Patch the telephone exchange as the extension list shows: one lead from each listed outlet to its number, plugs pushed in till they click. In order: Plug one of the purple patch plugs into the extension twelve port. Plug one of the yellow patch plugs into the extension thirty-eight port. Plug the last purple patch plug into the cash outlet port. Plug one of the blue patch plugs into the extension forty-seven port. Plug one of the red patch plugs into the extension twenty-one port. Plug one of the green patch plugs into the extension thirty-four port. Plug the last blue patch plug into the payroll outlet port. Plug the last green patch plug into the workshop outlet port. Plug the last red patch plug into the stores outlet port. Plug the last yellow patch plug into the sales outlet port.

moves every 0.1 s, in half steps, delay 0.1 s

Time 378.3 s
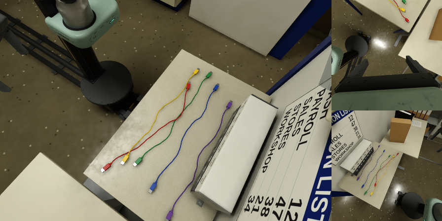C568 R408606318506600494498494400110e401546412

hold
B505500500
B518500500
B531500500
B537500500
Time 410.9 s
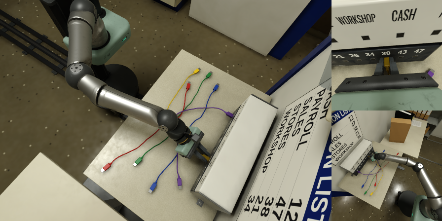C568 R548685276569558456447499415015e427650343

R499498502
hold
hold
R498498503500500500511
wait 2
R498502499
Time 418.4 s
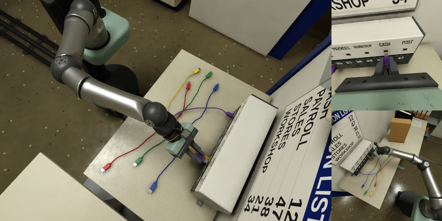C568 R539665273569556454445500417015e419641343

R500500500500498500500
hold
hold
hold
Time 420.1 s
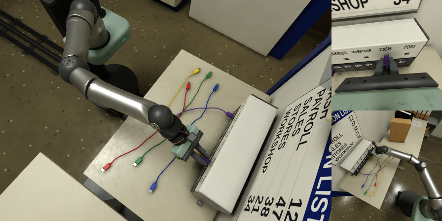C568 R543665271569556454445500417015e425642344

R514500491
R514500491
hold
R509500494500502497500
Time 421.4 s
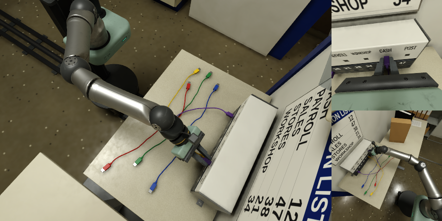C568 R544665270569556454444500417015e426642344

hold
hold
R497498500
R493492502
R488482503500502500500
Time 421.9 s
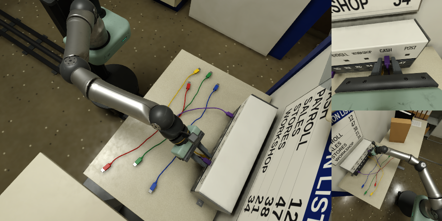C568 R543665270569556454444500417026e426642344

R481472506500504500503
R472468504500510500508
R464470496500518500500
R462480487500524500505e479472505
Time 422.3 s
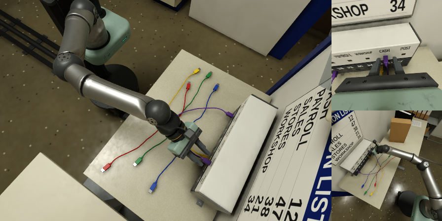C568 R539659271567556451441500419034e421637344

R461494479500530500500
R461506476500536500503
R461510476500538500500
R461516476500538500500
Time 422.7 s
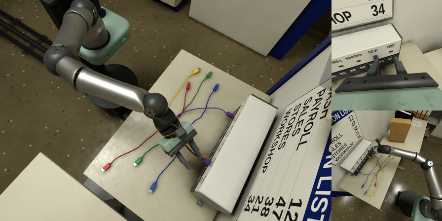C568 R530657267555556437424500435042e418631346

R462524477502536501500
R464526478502536501500
R462526477500538500500
R461526479499538502500e522508501
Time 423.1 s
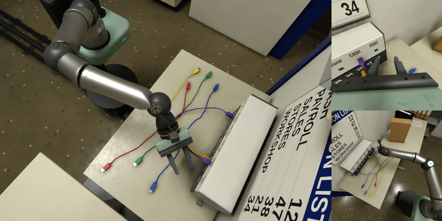C568 R522662262535556425409501458042e420628347

R461526479499538502500
R463528480500538500500
R461528482500538500500
R465530484500538500500
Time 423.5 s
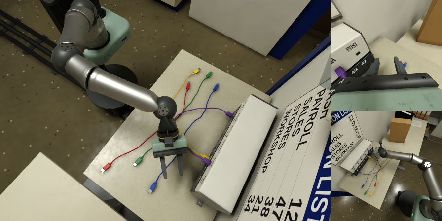C568 R513668258512556418401500486042e426630347

R466532485499536502500
R468534486499536502500
R469536487500538500500
R473536490502536501500
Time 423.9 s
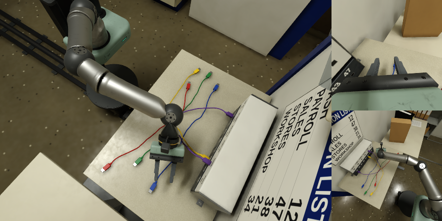C568 R505675254488555418401500514042e434635347

R474534491502534501500
R479530495500530500500
R485524497499524502500
R488518496499516502500
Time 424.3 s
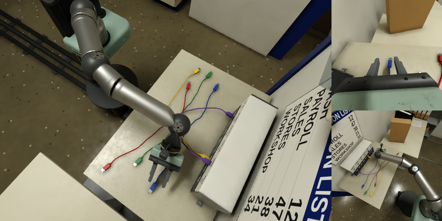C568 R500682252468556424408500539042e445642349

R494510498500510500500
R496504499
R500502500
hold
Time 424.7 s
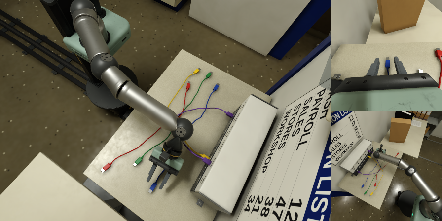C568 R498685252461556427412500547042e450646351

hold
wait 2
R498506499500502500496
R496514495500502500488
R494526491498502499500
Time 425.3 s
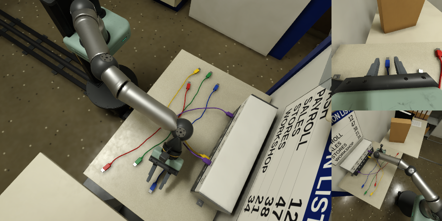C568 R498686252460556427412500547038e450646351

R491534488498504499496
R494538491
R496534495
R497526498
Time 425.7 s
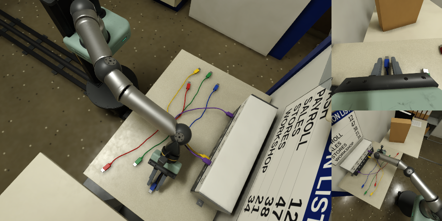C568 R496692250459555427413500549026e452651351

R500514497
R501506498
hold
R502502501500500500474
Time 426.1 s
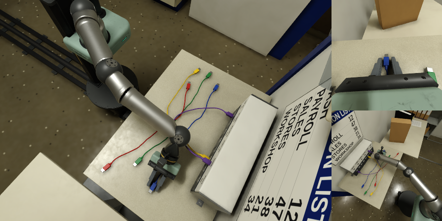C568 R496696249459555427413500549026e452653351

hold
hold
R500502500500500500500
hold
hold
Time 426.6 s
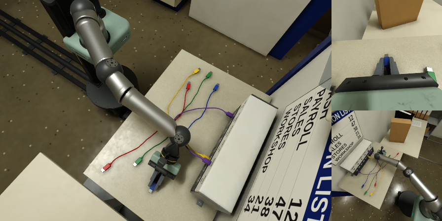C568 R496696249459555427413500550015e453653351

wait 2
R501496498500496500500
R504488498500492500500
R504470498500484500500
R506458499501476498500
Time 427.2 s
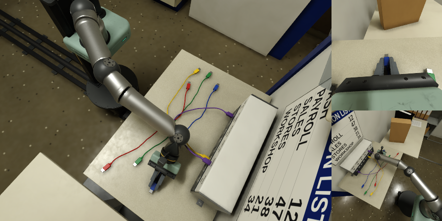C568 R497694249462555426411500546015e451652350

R507454500501470498500e431456479
R515458503500466500500
R520464507500464500500
R524470511500462500500
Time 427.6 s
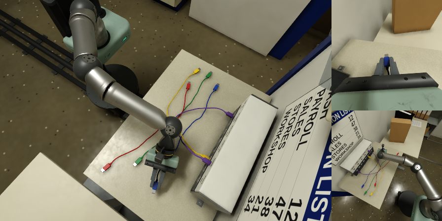C568 R499685250481555419403500523015e437642347

R526476512500462500500
R528478513500464500500
R528480513501464498500
R528480516501464498500
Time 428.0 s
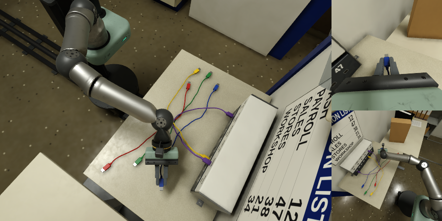C568 R505679252504555416400500495015e426636345

R528484516500464500500
R530488517500464500500
R530492517500464500500e468504496
R530498520501464498500
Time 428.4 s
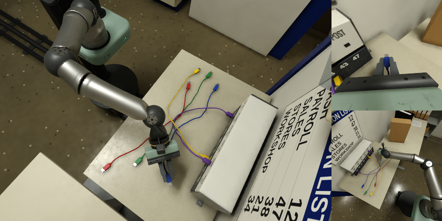C568 R512676256527555421405500468015e418633345

R530504520501464498500
R531510523500462500500
R530514520500464500500
R533514517501466498500
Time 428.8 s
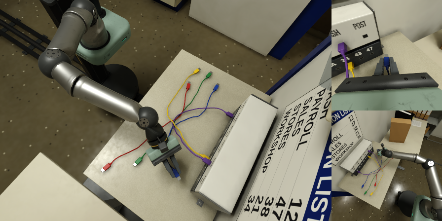C568 R518677261548555431418500443015e412635344

R534516510500466500500
R534522505500468500500
R532524501498472499500
R530522497498476499500
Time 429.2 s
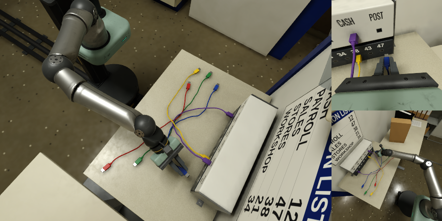C568 R526681262563555445434501425015e412640343

R526520492500482500500
R522520491500486500500
R514514495500490500500
R507508498
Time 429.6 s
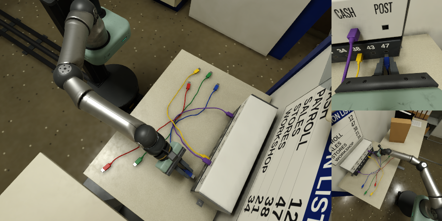C568 R531686261570555454445501417015e417650342

R501502498498498499500
R501500498
hold
hold
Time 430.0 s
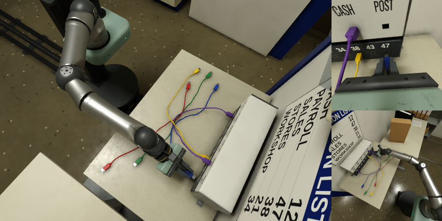C568 R532686261571554455446500416015e418652342

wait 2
R503500500502502501500
R505498496
R508498496499502502500
R508500496
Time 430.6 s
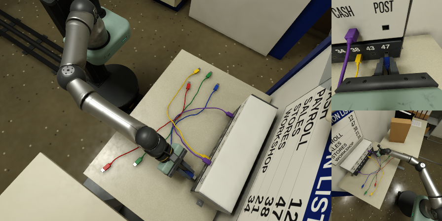C568 R532686260570555455445501416015e419651342

R509500494
R508500493
R508500496
R508500496
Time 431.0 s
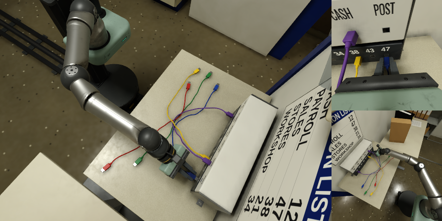C568 R534686259570555454445500417015e422652342

R509500494
R510500493
R510500493
R513500492
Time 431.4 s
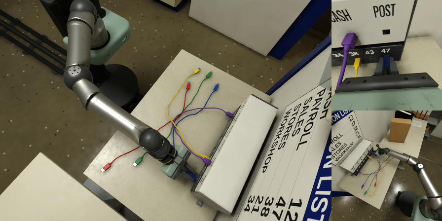C568 R535686258569556454445500417015e425652342

R514500491
R515500489
R512500494
R512500494
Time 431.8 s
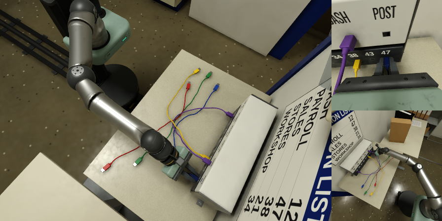C568 R536686257569556455445500416015e427653343

R508500496
R504500498
R501500498
R499500502
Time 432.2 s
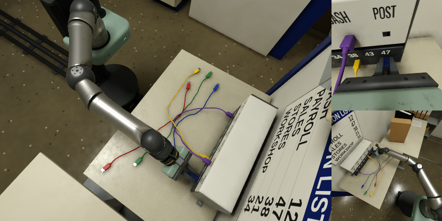C568 R536686257569556454445500417015e427653343

hold
hold
hold
R499500502501500498511
hold
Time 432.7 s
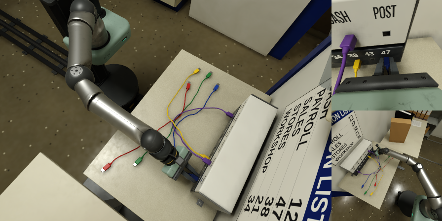C568 R536686257570555454445500417015e426653343

R500500500500500500500
hold
R499498502
R493490502
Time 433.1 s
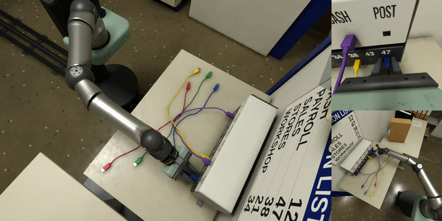C568 R536686258570555454445500417026e426653343

R487480508500498500500
R480466520500494500500
R473454533500490500503
R468446543500484500500
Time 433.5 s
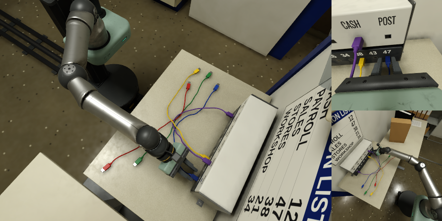C568 R533680261571555456447500415026e421650342

R465442554502476501504
R464442566502468501500
R464442573502464501504
R463442574502462501500
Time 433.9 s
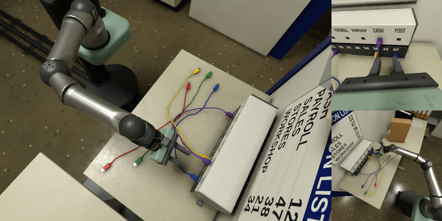C568 R525668274578555470464500407037e407646342

R463446577500462503503
R467452582500460503500
R474460585502460501500
R481472590502460501500
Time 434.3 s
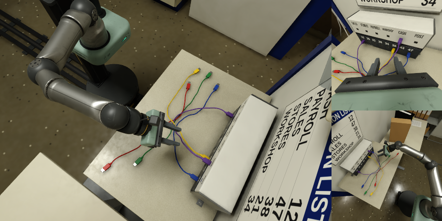C568 R518656292582557493492500400040e397645343

R489482596502462501500e488520499
R495494601502462501500
R500502604500460503500
R502506606500460503500
